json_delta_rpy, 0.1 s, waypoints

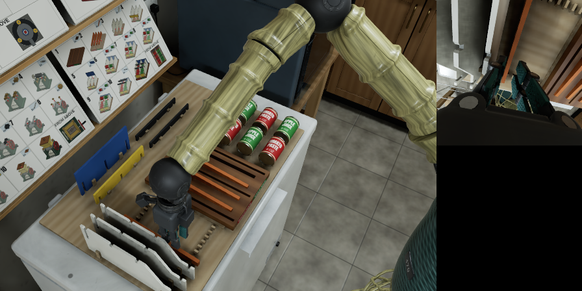R 744 -22 955, 0 0 -100, -39 -92 0, 22. Camera 600 485 1884, 6 -66 -75, -99 -14 4

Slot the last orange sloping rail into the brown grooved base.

{"arm": {"position": {"x": 22.9, "y": -9.9, "z": -18.6}}}
